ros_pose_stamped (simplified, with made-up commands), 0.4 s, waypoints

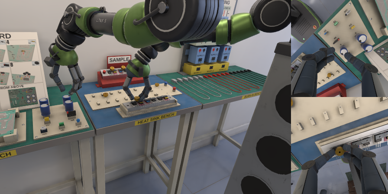R 392 114 58, 0 -1 -100, -23 -97 1, 20, tips 0 -20 145, 12 17 146, -12 17 147. L 432 365 113, 0 0 -100, 70 71 0, 24, tips 0 21 146, 12 -20 147, -12 -20 146. Base. Camera -219 439 392, 77 -46 -43, -48 -87 7
right_pose: {position: {x: 0.3920, y: 0.1140, z: 0.0583}, orientation: {x: 0.993, y: -0.116, z: 0.002, w: 0.007}}
right_gripper: {position: 0.0197}
right_thumb: {thumb_x: 0.0000, thumb_y: -0.0197, thumb_z: 0.1452}
right_index: {index_x: 0.0115, index_y: 0.0169, index_z: 0.1464}
right_middle: {middle_x: -0.0115, middle_y: 0.0172, middle_z: 0.1469}
left_pose: {position: {x: 0.4319, y: 0.3649, z: 0.1125}, orientation: {x: 0.380, y: 0.925, z: -0.002, w: 0.002}}
left_gripper: {position: 0.0238}
left_thumb: {thumb_x: 0.0000, thumb_y: 0.0211, thumb_z: 0.1456}
left_index: {index_x: 0.0115, index_y: -0.0197, index_z: 0.1467}
left_middle: {middle_x: -0.0115, middle_y: -0.0199, middle_z: 0.1464}
base: {forward: 0.0000, left: 0.0000, turn_left: 0.000}

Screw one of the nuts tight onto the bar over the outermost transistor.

right_pose: {position: {x: 0.3911, y: 0.1146, z: 0.0583}, orientation: {x: 0.936, y: 0.351, z: 0.001, w: 0.003}}
right_gripper: {position: 0.0236}
right_thumb: {thumb_x: 0.0000, thumb_y: -0.0200, thumb_z: 0.1451}
right_index: {index_x: 0.0115, index_y: 0.0189, index_z: 0.1465}
right_middle: {middle_x: -0.0115, middle_y: 0.0196, middle_z: 0.1470}
left_pose: {position: {x: 0.4320, y: 0.3650, z: 0.1124}, orientation: {x: 0.380, y: 0.925, z: -0.002, w: 0.002}}
left_gripper: {position: 0.0237}
left_thumb: {thumb_x: 0.0000, thumb_y: 0.0211, thumb_z: 0.1455}
left_index: {index_x: 0.0115, index_y: -0.0198, index_z: 0.1466}
left_middle: {middle_x: -0.0115, middle_y: -0.0200, middle_z: 0.1463}
